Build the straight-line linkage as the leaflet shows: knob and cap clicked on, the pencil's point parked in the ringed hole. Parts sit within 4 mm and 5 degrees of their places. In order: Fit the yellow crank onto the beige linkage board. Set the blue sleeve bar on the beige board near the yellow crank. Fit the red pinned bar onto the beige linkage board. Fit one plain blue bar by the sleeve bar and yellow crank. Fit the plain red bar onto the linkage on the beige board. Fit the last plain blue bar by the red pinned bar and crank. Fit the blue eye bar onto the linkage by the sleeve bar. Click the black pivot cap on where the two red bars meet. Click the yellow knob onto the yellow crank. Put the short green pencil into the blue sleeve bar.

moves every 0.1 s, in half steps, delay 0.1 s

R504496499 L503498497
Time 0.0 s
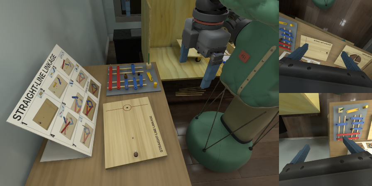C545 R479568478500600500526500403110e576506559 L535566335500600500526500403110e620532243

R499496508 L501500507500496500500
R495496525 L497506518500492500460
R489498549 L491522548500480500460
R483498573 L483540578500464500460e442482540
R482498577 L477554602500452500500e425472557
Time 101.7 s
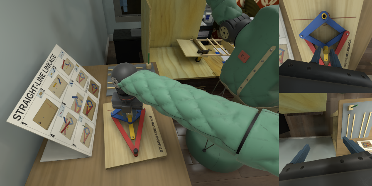C545 R474568497500600500526500403110e580513568 L486629343500600499600500493028e581552261

L517432575500498500500e473466542
L527450614e456466562
L534468637500498500500e445472574
L533474643502496499500e442478579
L534476640e441482585
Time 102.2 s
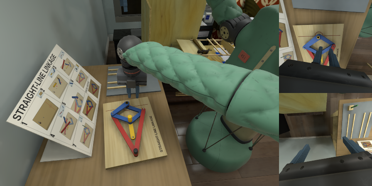C545 R474568497500600500526500403110e580513568 L491615365500600499600500494021e575543271

L535482639500498500500e442482592
L536482643500498500500e443482599
L535482644500496500500e444484604
L534486640500496500500e447490607
L533488643e449492613
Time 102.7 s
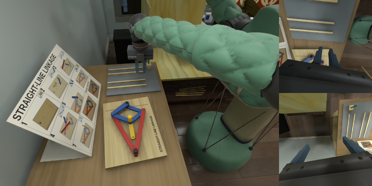C545 R474568497500600500526500403110e580513567 L500611405501600498600499498021e560534300

L534490640502498499500e455494613
L534490640
L533496633500498500500
L531502621501498502500
L523512591
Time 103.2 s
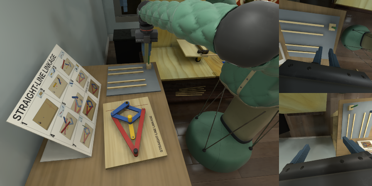C545 R474568497500600500526500403110e580513567 L508609441501600498600499500021e551532328

L515522554
L507520523
L505510506
hold
L504498499
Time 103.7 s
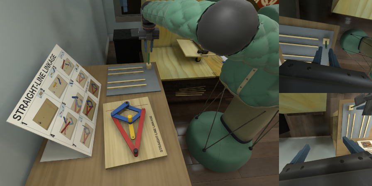C545 R474568497500600500526500403110e580512567 L511614451501600499600499500021e549534334

Le496506511
L502498499
hold
hold
hold
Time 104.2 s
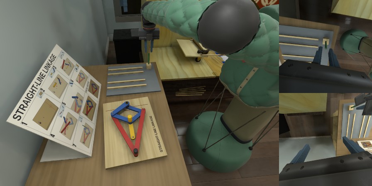C545 R474568497500600500526500403110e580513567 L511614452501600499600499500021e549533334

hold
L504506499
L504518499
L504536499
L504544499503500500500
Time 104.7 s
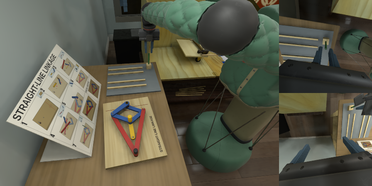C545 R474568497500600500526500403110e580513567 L511617451501600499600499500021e548535334

L503542500
L502530499
L503516497
L503506497
hold
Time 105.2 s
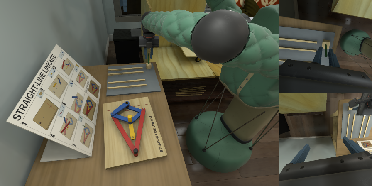C545 R474568497500600500526500403110e580513567 L511625451501600500600499500021e547539334

L503498500
L503498500500500500479
hold
hold
hold
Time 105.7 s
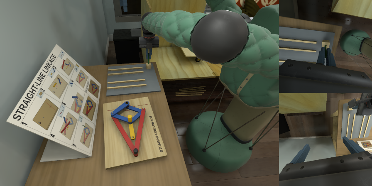C545 R474568497500600500526500403110e580513567 L511626452501600500600499500006e547539334

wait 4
L502488499
L502478499
L502462499
L501448492e507482502
L491436465
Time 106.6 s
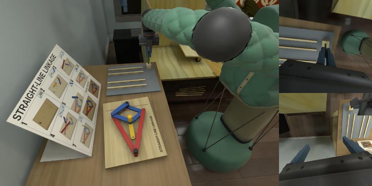C545 R474568497500600500526500403110e580513567 L511621452501600500600499500006e547538334

L479434433
L469448400500502500500
L462466377
L457480368500504500500e524512408
L460484371
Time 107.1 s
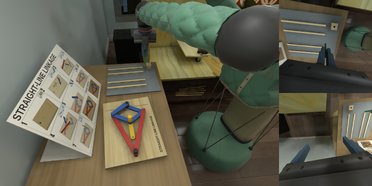C545 R474568497500600500526500403110e580513567 L502608426501600500600499498006e555533312

L461484372498504501500
L460488371
L457490368498504501500e528520425
L459492369e528522431
L459496369500504500500e528526434
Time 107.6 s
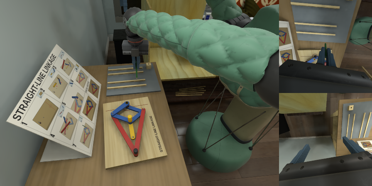C545 R474568497500600500526500403110e580513567 L492606396500600500600500495006e562536294

L461502375e524530442
L464508385e521530450
L471516406e513530463
L482522439498502501500
L493522474
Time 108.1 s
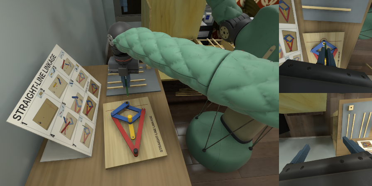C545 R474568497500600500526500403110e580513568 L482609367501600500600499494006e570541278

L502516496
hold
hold
L503498497
hold
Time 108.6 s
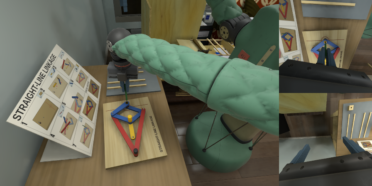C545 R474568497500600500526500403110e580513568 L482612366500600500600500493006e571543276

L502498499
hold
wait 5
L502500499
L502502499503498500500
L503504500
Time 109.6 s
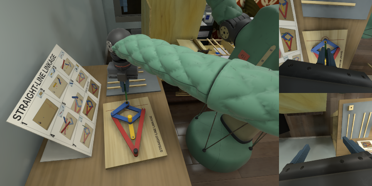C545 R474568497500600500526500403110e580513568 L482612366500600500600500493006e571544276

L503506500503500500500
L503506500
L502508499
L502508499
L503510497
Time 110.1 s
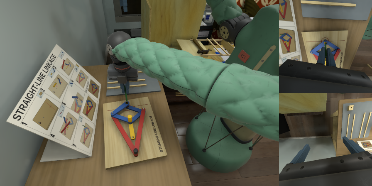C545 R474568497500600500526500403110e580513568 L482615366500600502600500494006e570546275

L503508497
L502508499
L503508500
L503510500
L503510497
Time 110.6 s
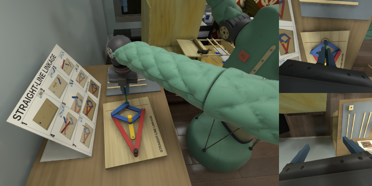C545 R474568497500600500526500403110e580513568 L482618366500600502600500494006e570547275

L503510497
L503510497
L503508497
L502508496
L500508497
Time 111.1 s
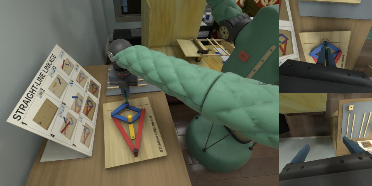C545 R474568497500600500526500403110e580513568 L482621366500600502600500494006e569549275

L502510499
L502510499
L503508497e491508508
L503508497e492508507
L503508500e491510508
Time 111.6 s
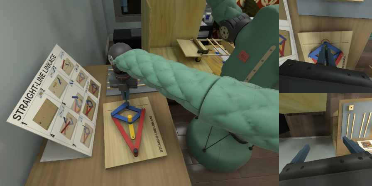C545 R474568497500600500526500403110e580513568 L482624366500600502600500494006e569550275

L503508500
L503506500
L502504499
L502502499
hold
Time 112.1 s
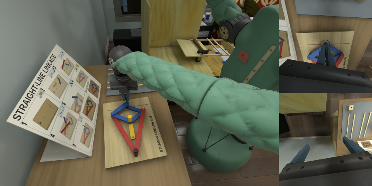C545 R474568497500600500526500403110e580513568 L481627366500600502600500494006e569551275

hold
L504498499500500500511
hold
hold
hold
L502494499
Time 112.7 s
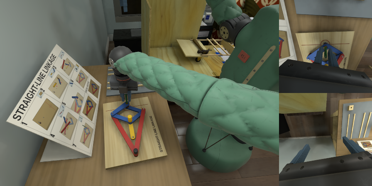C545 R474568497500600500526500403110e580513568 L482627366500600501600500494017e569551275

L502486499
L502474499
L503460500
L503446500
L502436499
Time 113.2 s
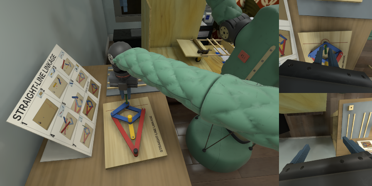C545 R474568497500600500526500403110e580513568 L482621366500600502600500494017e569549275

L506428498500500500533e504474510
L516412500e509464508
L526404499e514462504
L533414501e514468501
L531432499e511478501
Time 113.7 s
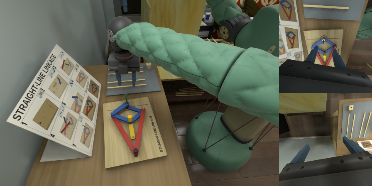C545 R474568497500600500526500403110e580513568 L485601366500600502600500493050e573540275

L524452500e505486503
L516468500
L508482501
hold
hold
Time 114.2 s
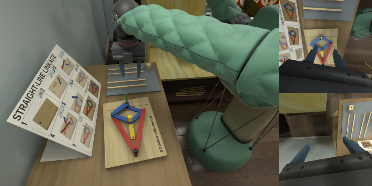C545 R474568497500600500526500403110e580513568 L489592366500600501600500493050e577534274

hold
hold
hold
hold
hold
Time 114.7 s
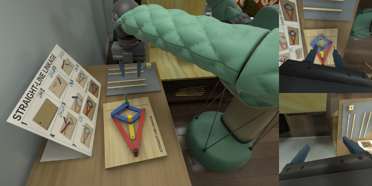C545 R474568497500600500526500403110e580513568 L489592366500600501600500493050e577534274

hold
hold
hold
hold
hold
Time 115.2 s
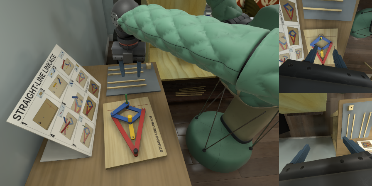C545 R474568497500600500526500403110e580513568 L489592366500600501600500493050e577534274

done
